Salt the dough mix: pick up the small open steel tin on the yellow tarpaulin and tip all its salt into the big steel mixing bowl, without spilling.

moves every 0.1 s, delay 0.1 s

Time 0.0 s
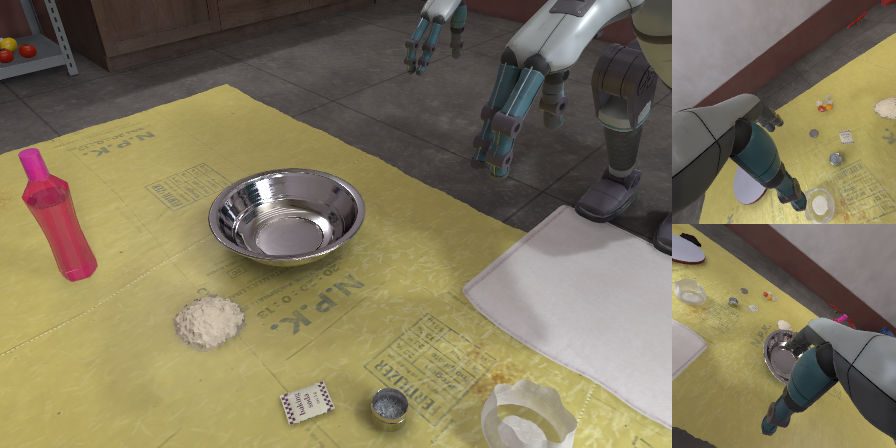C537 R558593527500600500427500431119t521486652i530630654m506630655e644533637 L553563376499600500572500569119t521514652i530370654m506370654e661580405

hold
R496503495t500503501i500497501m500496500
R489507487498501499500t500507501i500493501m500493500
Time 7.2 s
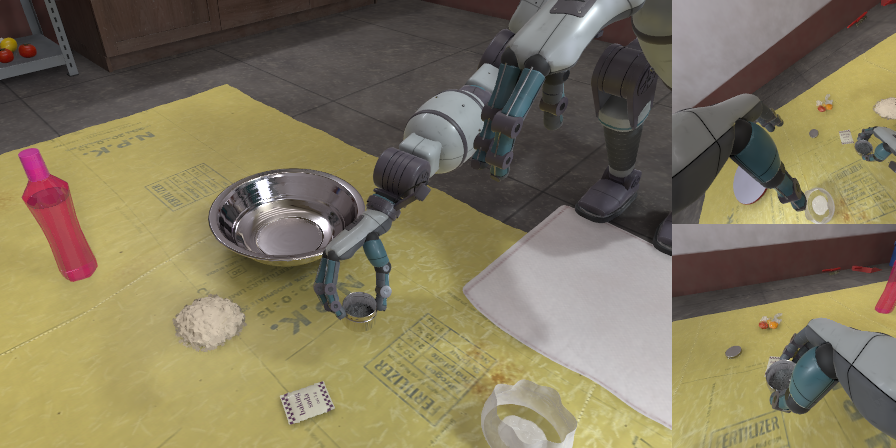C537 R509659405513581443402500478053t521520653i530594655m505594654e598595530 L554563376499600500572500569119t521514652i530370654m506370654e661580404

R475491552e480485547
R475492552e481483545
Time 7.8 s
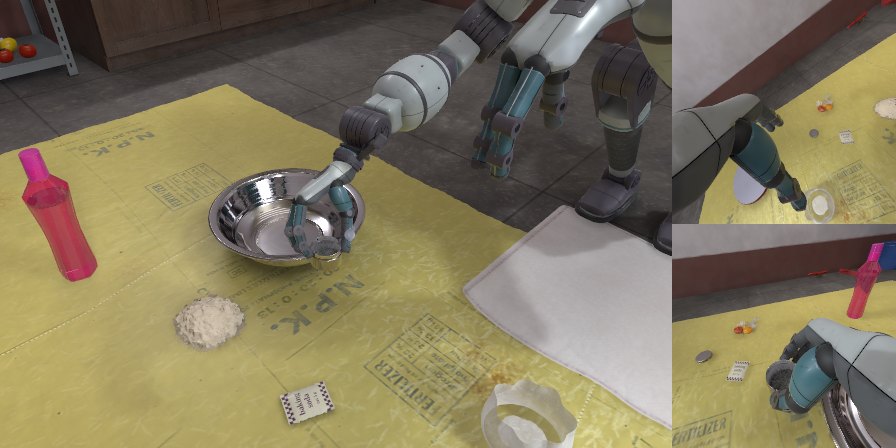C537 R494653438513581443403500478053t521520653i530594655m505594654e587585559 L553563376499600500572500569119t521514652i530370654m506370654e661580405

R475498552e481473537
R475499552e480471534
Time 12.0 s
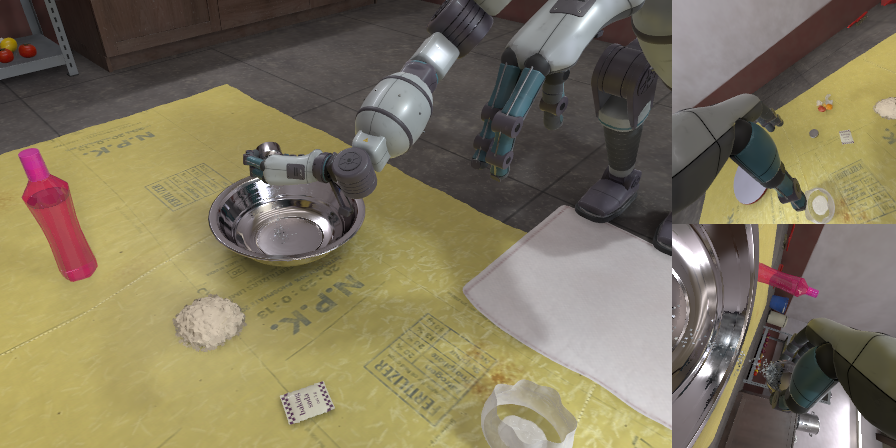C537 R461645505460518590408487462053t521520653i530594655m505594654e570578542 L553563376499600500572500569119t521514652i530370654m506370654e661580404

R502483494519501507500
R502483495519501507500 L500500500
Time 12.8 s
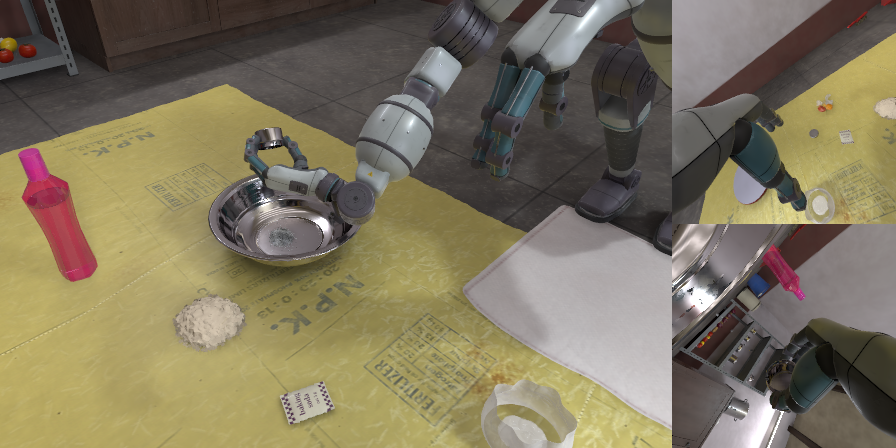C537 R463634501463467587410492458053t521520653i530594655m505594654e569578526 L553563376499600500572500569119t521514652i530370654m506370654e661580405

hold
hold
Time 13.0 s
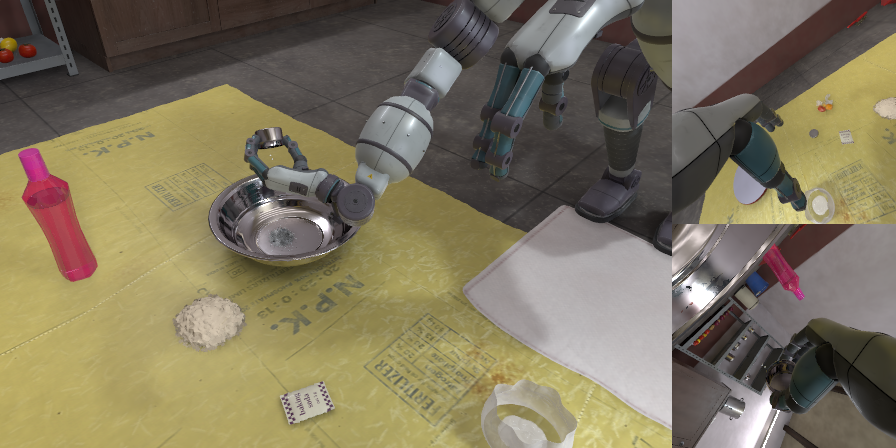C537 R463633501462466586410492457053t521520653i530594655m505594654e569578526 L553563376499600500572500569119t521514652i530370654m506370654e661580405

hold
hold
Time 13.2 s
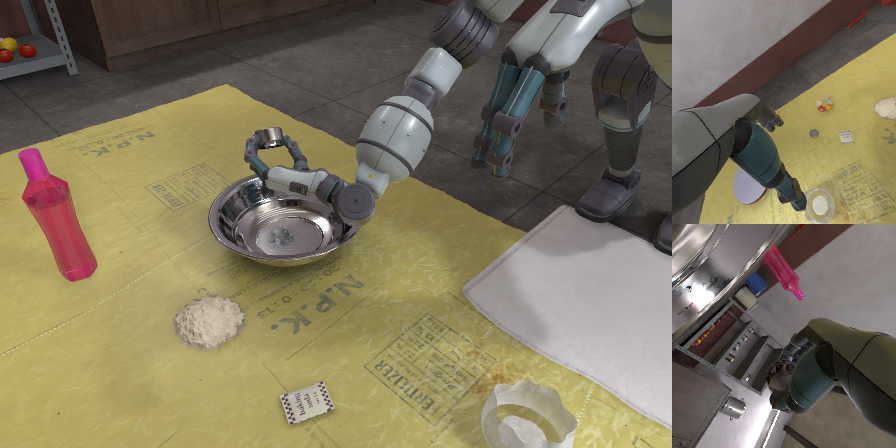C537 R463633501462466586410492457053t521520653i530594655m505594654e569578526 L553563376499600500572500569119t521514652i530370654m506370654e661580405

hold
hold
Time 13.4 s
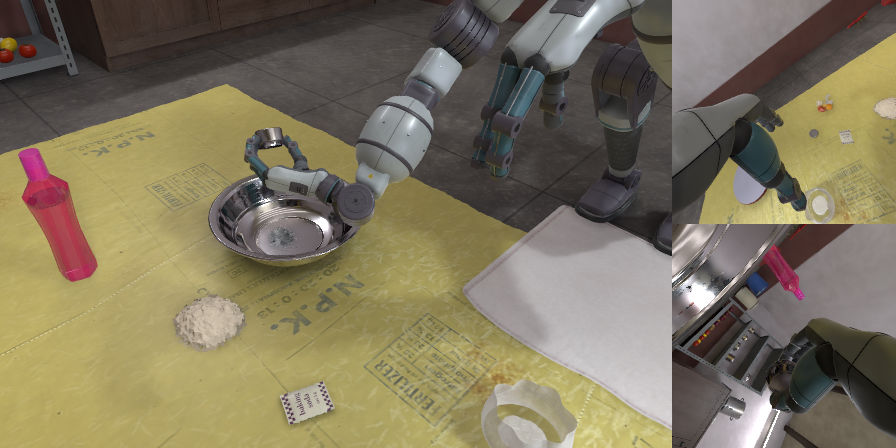C537 R463633501462466586410492457053t521520653i530594655m505594654e569578526 L553563376499600500572500569119t521514652i530370654m506370654e661580405

R502499495496500498500
R505497490490500497500
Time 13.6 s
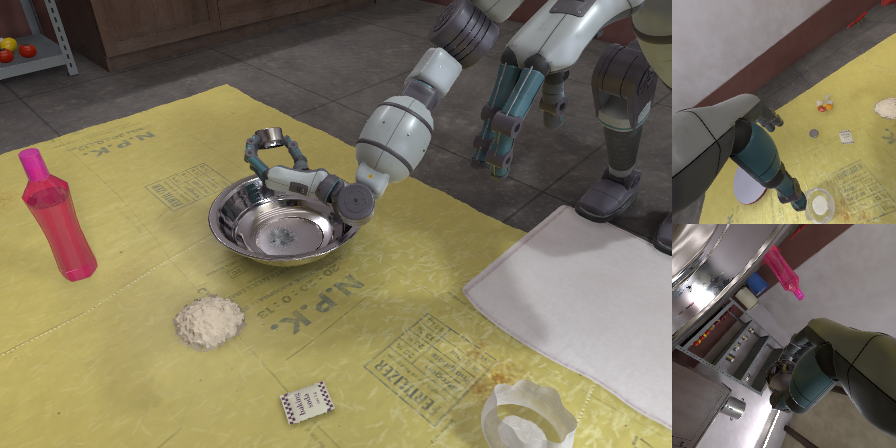C537 R463633501462466586410492457053t521520653i530594655m505594654e569578526 L553563376499600500572500569119t521514652i530370654m506370654e661580405

R508495483485500495500
R510495478481500493500
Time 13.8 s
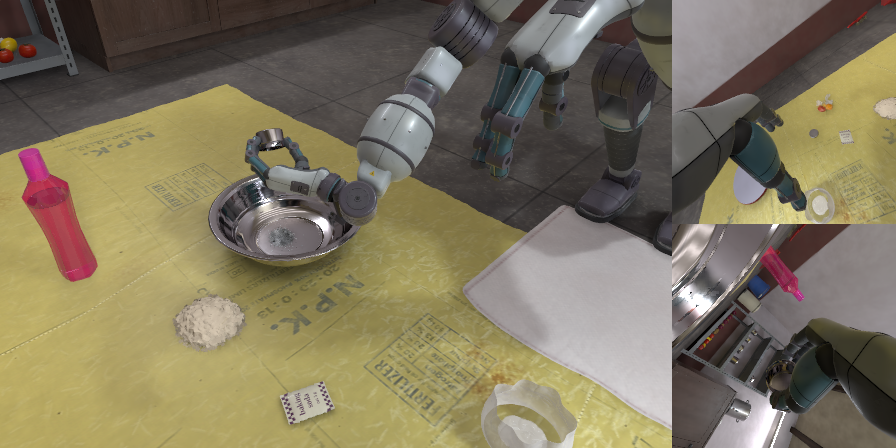C537 R464633499462473588410491458053t521520653i530594655m505594654e569579528 L553563376499600500572500569119t521514652i530370654m506370654e661580405

R514494470477500492500e502501512
R517494464475500491500
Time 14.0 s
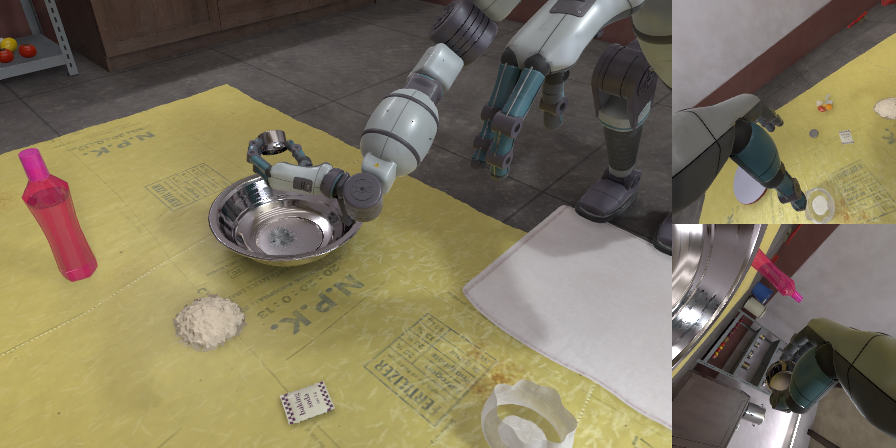C537 R466633495460487591409490459053t521520653i530594655m505594654e570579532 L553563376499600500572500569119t521514652i530370654m506370654e661580405

R520495459474499491500
R521496456473500490500
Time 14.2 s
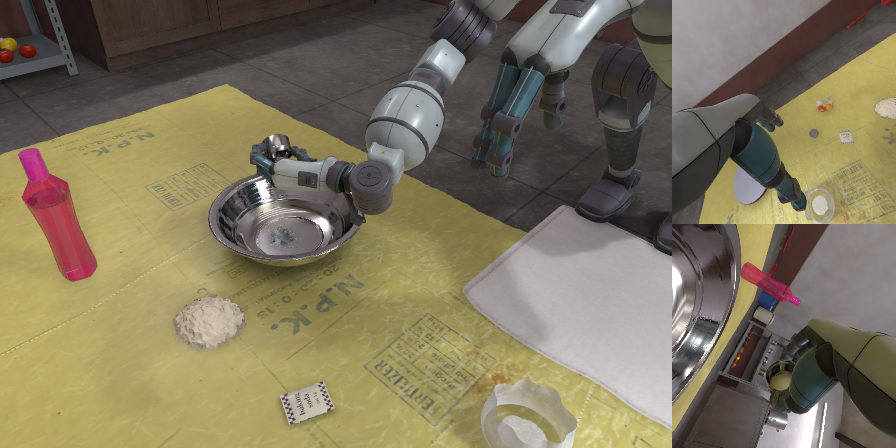C537 R469632487460507591409489461053t521520653i530594655m505594654e570579534 L553563376499600500572500569119t521514652i530370654m506370654e661580405

R522498453472500490500
R523499451473500491500e512508489
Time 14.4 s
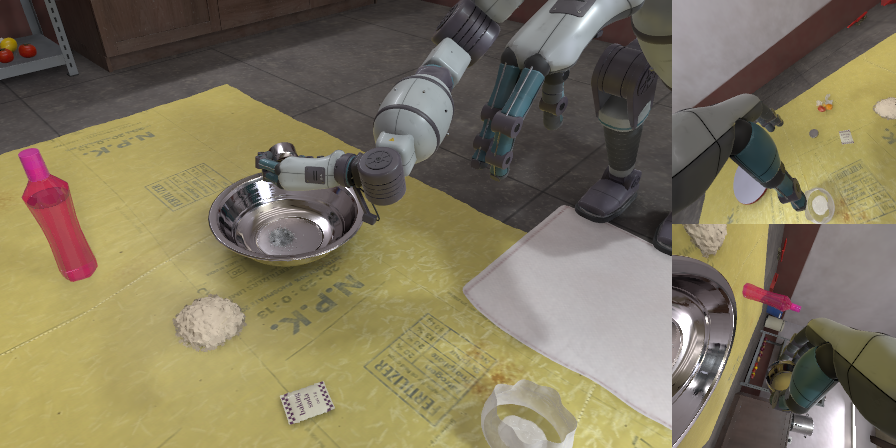C537 R474633477461528588408488463053t521520653i530594655m505594654e573581533 L553563376499600500572500569119t521514652i530370654m506370654e661580405

R525501449473500491500e512508486
R524502448473500490500
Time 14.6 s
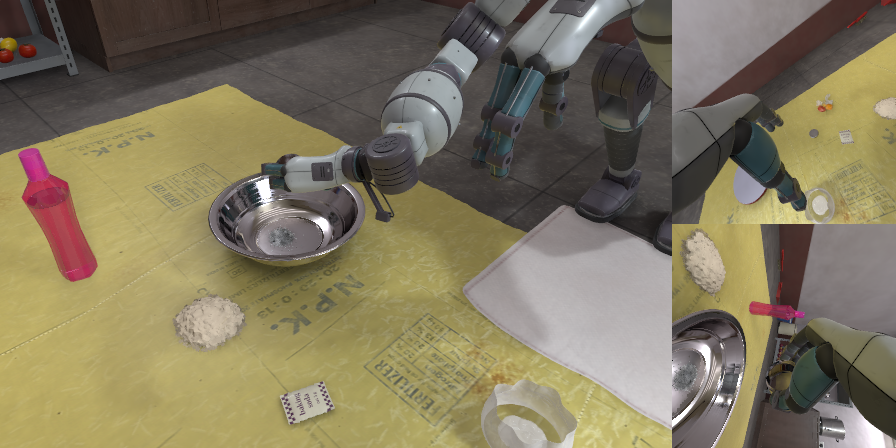C537 R479633467464548580407487465053t521520653i530594655m505594654e575583531 L553563376499600500572500569119t521514652i530370654m506370654e661580405

R525504447473500490500
R525506448474500491500
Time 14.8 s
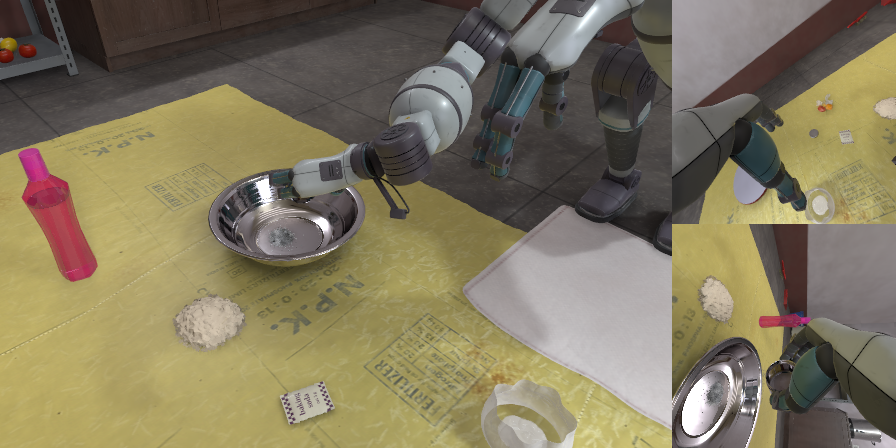C537 R485635455468566568406488468053t521520653i530594655m505594654e578585528 L553563376499600500572500569119t521514652i530370654m506370654e661580405

R525508449475499491500e517509485
R525510450475499491500e517508486
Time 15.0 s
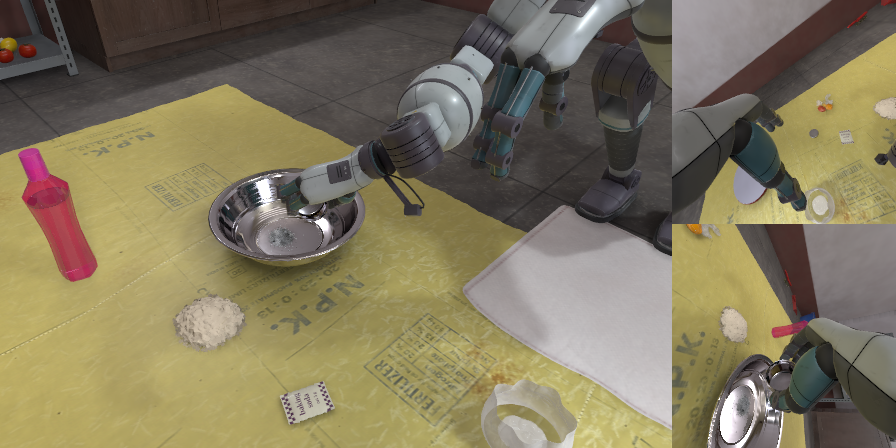C537 R490636443473580554405488471053t521520653i530594655m505594654e582587523 L553563376499600500572500569119t521514652i530370654m506370654e661580405

R524511450475499491500e518508486
R524514450475500491500e520509486
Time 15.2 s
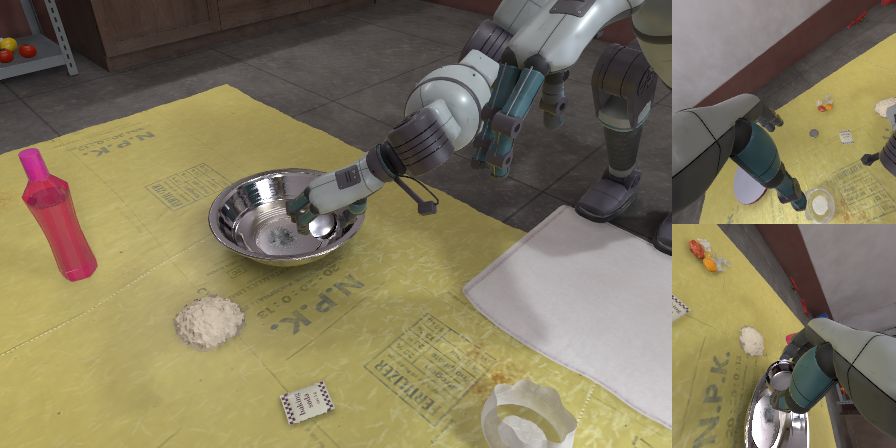C537 R496639431479590539404490472053t521520653i530594655m505594654e586589520 L553563376499600500572500569119t521514652i530370654m506370654e661580405

R524516451475500492500e520509487
R524519451475500492500e518507490
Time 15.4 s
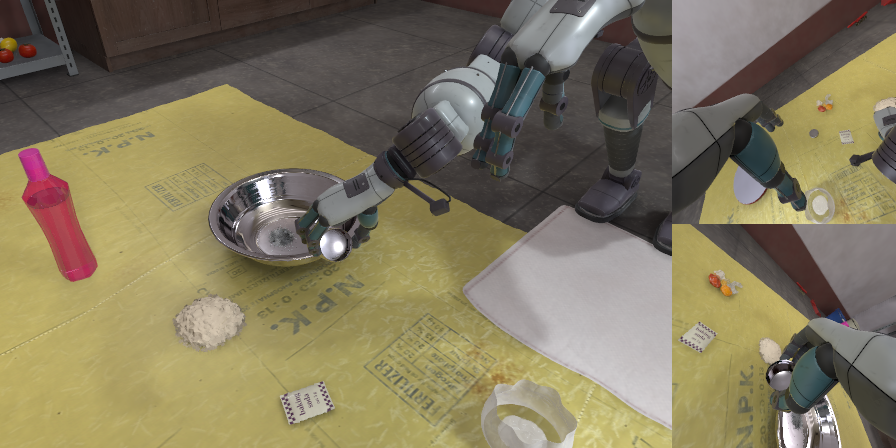C537 R501642420485597522404491474053t521520653i530594655m505594654e590591517 L554563376499600500572500569119t521514652i530370654m506370654e661580405

R523522453474499491500e507502497
R523526454474499491500e504501500
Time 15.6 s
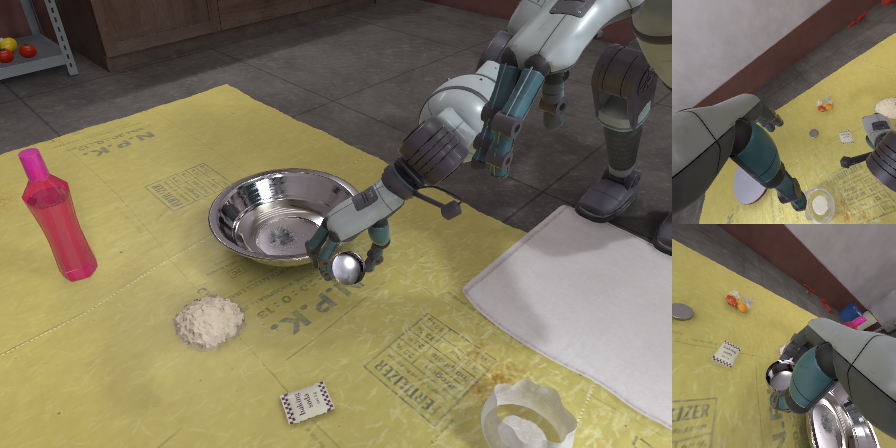C537 R507646408491600504403492476053t521520653i530594655m505594654e594592514 L553563376499600500572500569119t521514652i530370654m506370654e661580405

R521532457474500491500e500500501
R521537458473500491500e497499500
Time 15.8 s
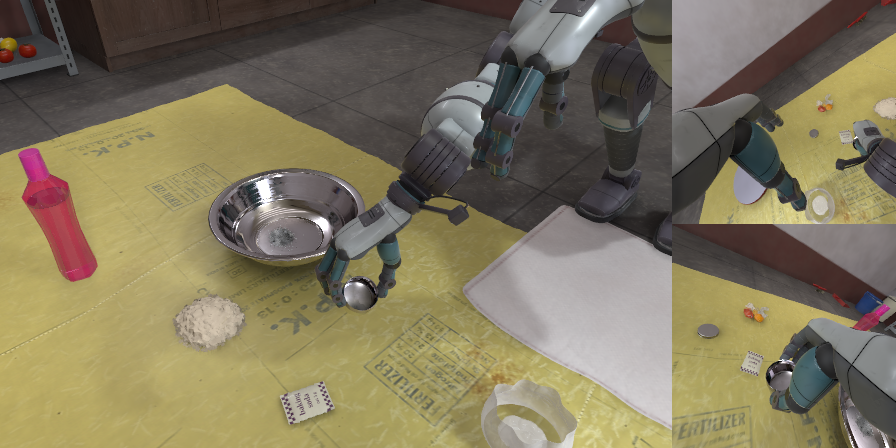C537 R512651397498599485403495476053t521520653i530594655m505594654e594592513 L553563376499600500572500569119t521514652i530370654m506370654e661580405

R518543464474499491500e498498496
R516547468477499492500e504499485
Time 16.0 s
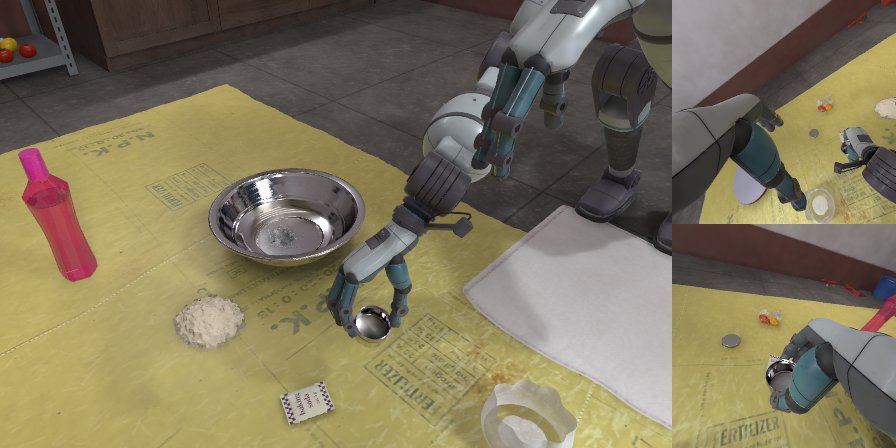C537 R517658387505594467403497478053t521520653i530594655m505594654e594592512 L554563376499600500572500569119t521514652i530370654m506370654e661580405

R512548476483500494500e507499476
R508546483489500497500e507497470
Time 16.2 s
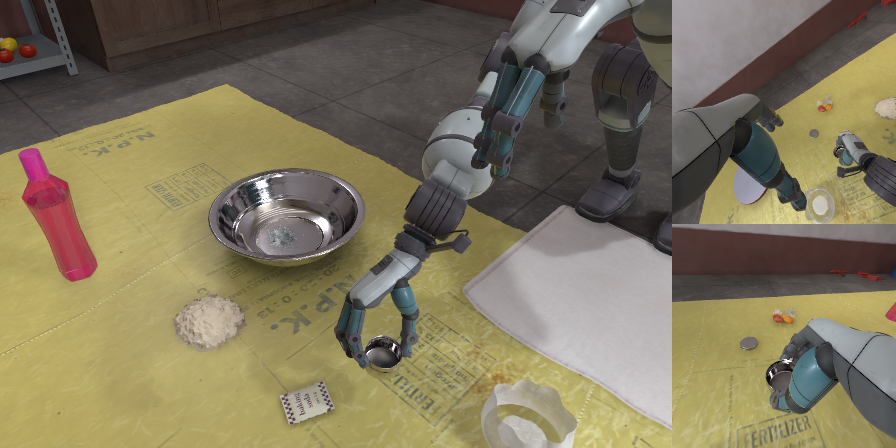C537 R520667379511587451403499477053t521520653i530594655m505594654e594591509 L554563376499600500572500569119t521514652i530370654m506370654e661580405

R505541490495500499500e505495470
R503534493e503493470
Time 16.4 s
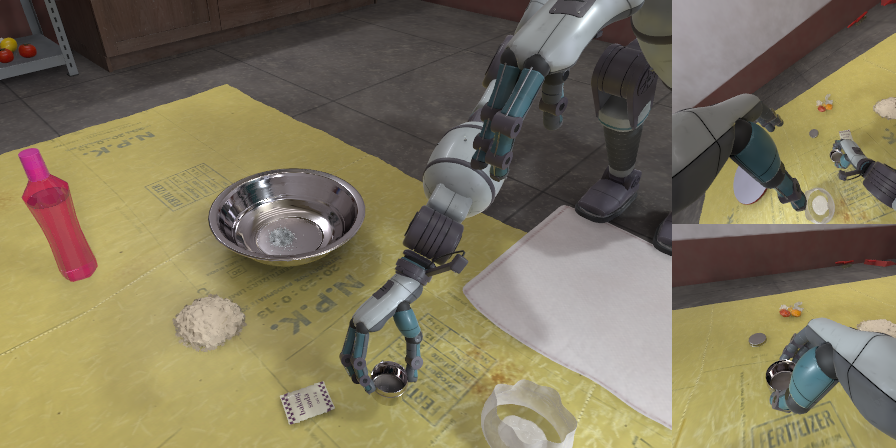C537 R522677375513582444403500477053t521520653i530594655m505594654e595591503 L553563376499600500572500569119t521514652i530370654m506370654e661580405

R502527497e502493476
R501518498
